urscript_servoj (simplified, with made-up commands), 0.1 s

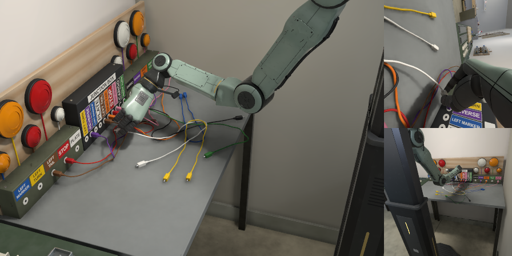R joints 14 22 75 48 -82 -129, 706 7 69, 64 8 -77, -18 98 -5, 1, tips 20 42 148, 21 70 150, 8 54 76, -13 52 67. Torso joints 761. Base. Camera 20 1116 880, 30 -79 -54, -94 -35 -1
servoj([0.2449, 0.3919, 1.3144, 0.8344, -1.4314, -2.2552])
rq_move(252)
set_thumb([0.020, 0.042, 0.148])
set_index([0.021, 0.070, 0.150])
set_middle([0.008, 0.054, 0.076])
set_ring([-0.013, 0.052, 0.067])
set_torso([0.761])
set_base([0.000, 0.000, 0.0000])

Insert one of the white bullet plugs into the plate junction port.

servoj([0.2360, 0.4443, 1.2484, 0.7761, -1.3346, -2.2121])
rq_move(255)
set_thumb([0.022, 0.052, 0.145])
set_index([0.023, 0.060, 0.147])
set_middle([0.008, 0.053, 0.077])
